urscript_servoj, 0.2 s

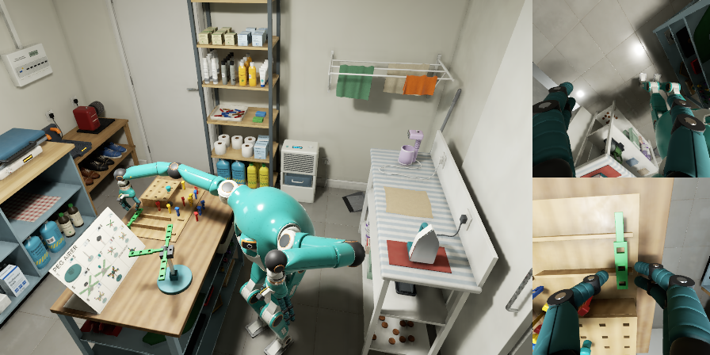R joints 97 92 -93 40 -66 86 -160, 449 -701 931, -2 0 -100, 63 -78 -1, 36, tips 0 -27 145, 12 26 147, -12 26 147. L joints 69 126 -24 112 -52 102 -66, 321 420 1130, 0 0 -100, 0 -100 0, 126, tips 0 75 145, 12 -74 147, -12 -74 147. Torso joints 422. Base. Camera 793 961 2201, -51 -63 -58, -77 64 -2
servoj([1.6902, 1.6043, -1.6225, 0.7037, -1.1581, 1.5021, -2.7978]) # right
rq_move(183) # right
set_thumb([0.000, -0.027, 0.145]) # right
set_index([0.012, 0.026, 0.147]) # right
set_middle([-0.012, 0.026, 0.147]) # right
servoj([1.1998, 2.2056, -0.4222, 1.9521, -0.9118, 1.7805, -1.1525]) # left
rq_move(0) # left
set_thumb([0.000, 0.075, 0.145]) # left
set_index([0.012, -0.074, 0.147]) # left
set_middle([-0.012, -0.074, 0.147]) # left
set_torso([0.422])
set_base([0.000, 0.000, 0.0000])

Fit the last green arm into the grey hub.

servoj([1.6341, 1.6044, -1.6190, 0.7358, -1.1288, 1.4458, -2.7867]) # right
rq_move(182) # right
set_middle([-0.012, 0.027, 0.147]) # right
servoj([1.2009, 2.2070, -0.4239, 1.9523, -0.9116, 1.7800, -1.1537]) # left
set_base([0.000, 0.000, -0.0003])
